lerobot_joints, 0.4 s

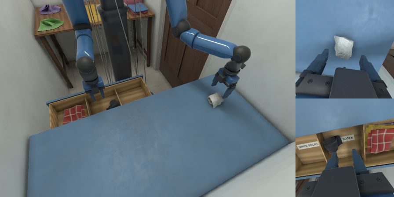R joints 7 -22 118 0 -95 -7, 294 -243 806, 0 0 -100, 0 -100 0, 40. L joints 20 21 78 1 -97 -114, 543 378 849, 4 -1 -100, -100 8 -4, 87. Torso joints 723. Base. Camera 850 -210 1444, -55 27 -79, 41 91 2
{"right_j1.pos": 7.2, "right_j2.pos": -22.3, "right_j3.pos": 117.6, "right_j4.pos": -0.2, "right_j5.pos": -95.4, "right_j6.pos": -7.1, "right_grip.pos": 43, "left_j1.pos": 19.8, "left_j2.pos": 20.8, "left_j3.pos": 77.9, "left_j4.pos": 1.1, "left_j5.pos": -96.8, "left_j6.pos": -114.3, "left_grip.pos": 92, "t1.pos": 722.7, "forward.pos": 0.0, "left.pos": 0.0, "turn_left.pos": 0.0}

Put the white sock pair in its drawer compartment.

{"right_j1.pos": 7.1, "right_j2.pos": -22.3, "right_j3.pos": 117.5, "right_j4.pos": -0.2, "right_j5.pos": -95.4, "right_j6.pos": -7.1, "right_grip.pos": 43, "left_j1.pos": 20.5, "left_j2.pos": 21.6, "left_j3.pos": 76.2, "left_j4.pos": 1.0, "left_j5.pos": -96.0, "left_j6.pos": -115.0, "left_grip.pos": 92, "t1.pos": 722.6, "forward.pos": 0.0, "left.pos": -0.1, "turn_left.pos": 0.0}
